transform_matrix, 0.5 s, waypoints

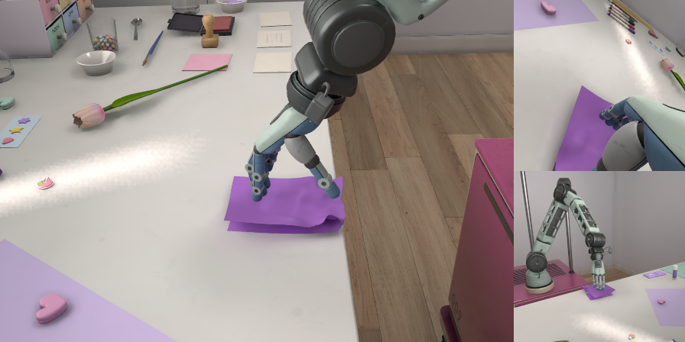R 726 156 785, -23 12 -97, 89 -37 -26, 81, tips 13 -11 103, 17 89 104, 3 89 105, -10 90 102, -24 88 86. Camera 732 734 1182, 6 -84 -54, -100 -4 -4
matrix: 0.388 0.891 -0.234 0.726 0.921 -0.371 0.116 0.156 0.016 -0.260 -0.965 0.785; gripper: 0.081; thumb: 0.013 -0.011 0.103; index: 0.017 0.089 0.104; middle: 0.003 0.089 0.105; ring: -0.010 0.090 0.102; little: -0.024 0.088 0.086

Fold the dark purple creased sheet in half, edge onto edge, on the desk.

matrix: 0.389 0.891 -0.233 0.737 0.921 -0.371 0.116 0.157 0.017 -0.260 -0.966 0.771; thumb: 0.013 -0.010 0.103; index: 0.018 0.089 0.104; ring: -0.011 0.089 0.102; little: -0.023 0.087 0.086
